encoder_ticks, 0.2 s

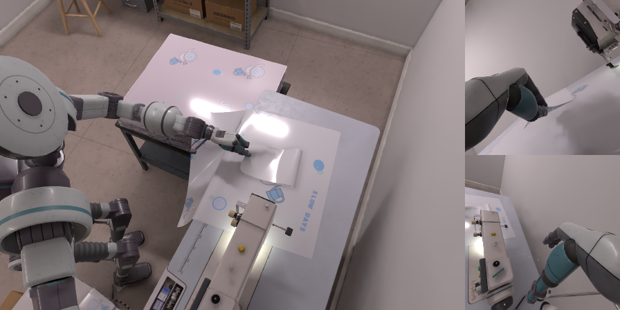R joints 15 77 70 111 89 -108 10, 442 -626 498, 1 0 -100, 100 0 1, 119, tips 21 -14 152, 30 130 154, 6 130 155. L joints 51 36 -40 109 14 -14 25, 754 19 47, 61 -46 -65, -50 41 -76, 0, tips 19 -48 154, 26 -62 154, 9 -55 79. Torso joints 386. Camera 486 -628 1303, 14 46 -88, 94 -34 -2
2220,2929,2848,3316,3061,818,2164,119,21,-14,152,30,130,154,6,130,155,2624,2458,1592,3293,2210,1890,2332,0,19,-48,154,26,-62,154,9,-55,79,386

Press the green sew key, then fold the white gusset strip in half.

2220,2930,2847,3316,3061,818,2163,119,21,-14,152,30,130,154,6,130,155,2620,2459,1593,3293,2209,1891,2331,0,23,-65,148,28,-47,148,9,-55,79,386
